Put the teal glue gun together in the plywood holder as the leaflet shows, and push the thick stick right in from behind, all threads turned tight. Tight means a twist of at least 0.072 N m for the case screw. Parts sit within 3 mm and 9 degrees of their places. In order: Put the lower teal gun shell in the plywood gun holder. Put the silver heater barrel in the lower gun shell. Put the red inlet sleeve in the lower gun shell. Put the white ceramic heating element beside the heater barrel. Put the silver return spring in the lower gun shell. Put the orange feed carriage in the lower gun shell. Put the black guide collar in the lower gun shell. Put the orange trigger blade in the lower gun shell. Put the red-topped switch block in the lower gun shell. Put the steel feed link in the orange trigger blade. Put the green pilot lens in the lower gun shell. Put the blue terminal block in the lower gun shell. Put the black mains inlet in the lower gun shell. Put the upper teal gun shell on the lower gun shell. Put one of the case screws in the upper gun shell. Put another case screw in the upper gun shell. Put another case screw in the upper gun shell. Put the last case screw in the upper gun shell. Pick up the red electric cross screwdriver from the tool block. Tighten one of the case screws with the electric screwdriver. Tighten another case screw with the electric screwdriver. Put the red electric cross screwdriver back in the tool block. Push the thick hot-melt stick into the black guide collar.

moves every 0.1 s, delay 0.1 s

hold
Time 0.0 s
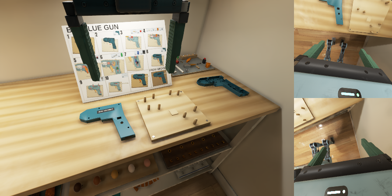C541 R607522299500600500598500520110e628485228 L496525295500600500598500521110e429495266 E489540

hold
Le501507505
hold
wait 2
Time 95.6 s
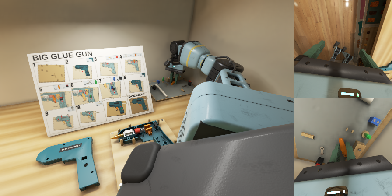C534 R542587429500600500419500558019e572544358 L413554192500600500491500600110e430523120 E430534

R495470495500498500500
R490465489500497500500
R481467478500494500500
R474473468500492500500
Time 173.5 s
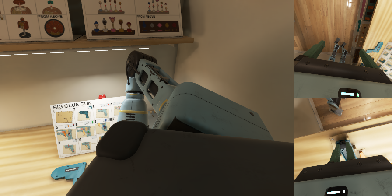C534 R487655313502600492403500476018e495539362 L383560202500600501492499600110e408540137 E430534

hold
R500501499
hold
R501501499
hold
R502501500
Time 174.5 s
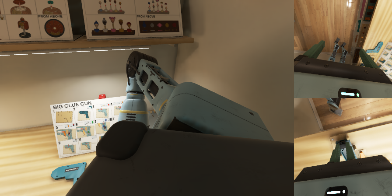C534 R488655313502600492403500476018e495539362 L384560202500600501491499600110e408540137 E430534

R499501500
hold
R500501500
hold
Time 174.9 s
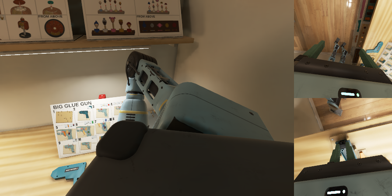C534 R487656313502600492403500476018e495539362 L384560202500600501492499600110e408540137 E430534

hold
hold
R500502500
R500504500
R500504500
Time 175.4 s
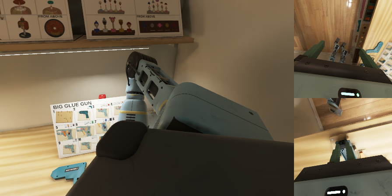C534 R487656313502600492403500476018e495540362 L383560202500600501492499600110e408540137 E430534

R500500500
hold
hold
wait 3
R500500500500500500510
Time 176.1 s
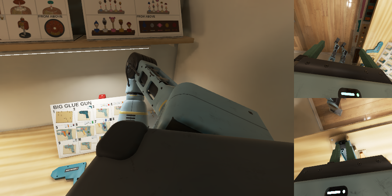C534 R487657313502600492403500476018e495540362 L384560202500600501492499600110e408540137 E430534

R500500500500500500504
hold
R500495500
R500487500
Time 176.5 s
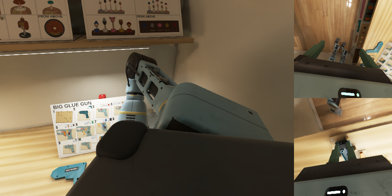C534 R487656313502600492403500476022e495539362 L384560202500600501491499600110e408540137 E430534

R498480500
R495476501500500500540
R486477505498499499540e495467489
R475481509497498498540e489467485
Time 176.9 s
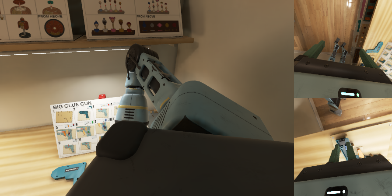C534 R486647313502600491403500476029e495527360 L383560202500600501492499600110e408540137 E430534

R466485512497498499537e486473483
R461487512497499500500e489480486
R460488512498499500500e499492496
R456489513498499499500e510510509
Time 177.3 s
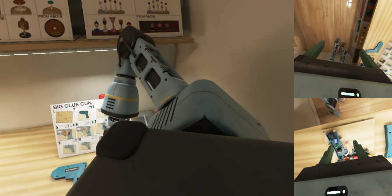C534 R470641318503599487404500474066e491519355 L383560202500600501491499600110e408540137 E430534

R449489515497499499500e509518512
R445488515497499499500e497516505
R447489514498499499500e486514498
R453493512498499500500
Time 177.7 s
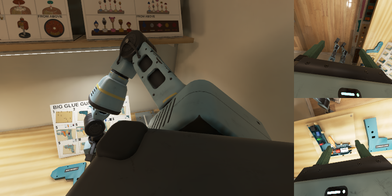C534 R448635324506598483404501472073e491526357 L384560202500600500492500600110e408540137 E430534

R462497510498499500500
R475504508
R486508505499499500500
R494508502
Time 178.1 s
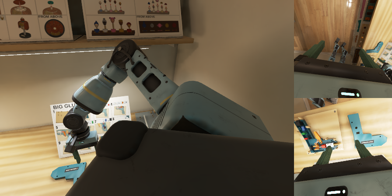C534 R433635328507598481404501471073e485532356 L383560202500600500491500600110e408540137 E430534

R498504501
hold
hold
B500500502
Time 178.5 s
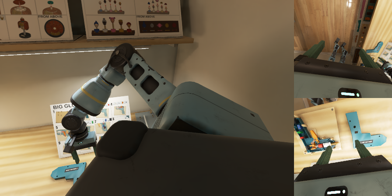C534 R432636328507598480405501470073e484532356 L383560202500600501492499600110e408540137 E430534

B500501513
B500502529
B500503540
B500503540
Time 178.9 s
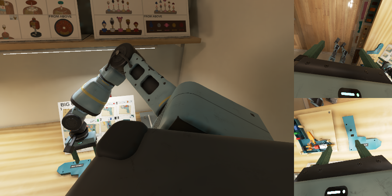C534 R432636328507598480405500470073e484532355 L383560202500600500491500600110e408540137 E430534

B500502527
hold
hold
hold
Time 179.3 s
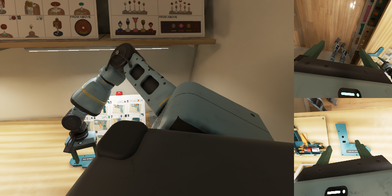C534 R432636328507598480405501470073e484532355 L383560202500600501492499600110e408540137 E430534

hold
hold
hold
hold
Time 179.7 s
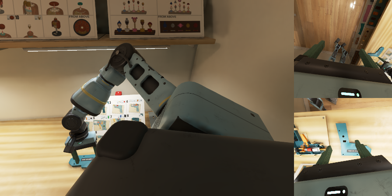C534 R432636328507598480405500470073e485532356 L383560202500600501492499600110e408540137 E430534

hold
R501504500e501507503 L499504500
R502514499499500499500e503521510 L498514500500500499500e495511500
R503523499499500498500e502533514 L498524501499500498500e491521499
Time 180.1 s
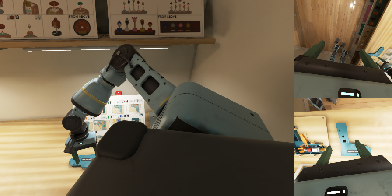C533 R434638327507598480405501470073e486535357 L384562201501600501491500600110e409540137 E430533

R502525500e502534514 L499526501e490524498
R498519501e502526511 L501519500e492520497
R497512501501500502500e503520509 L502511499501500501500e494517497
Re504512507 L502504499501500502500e496511498
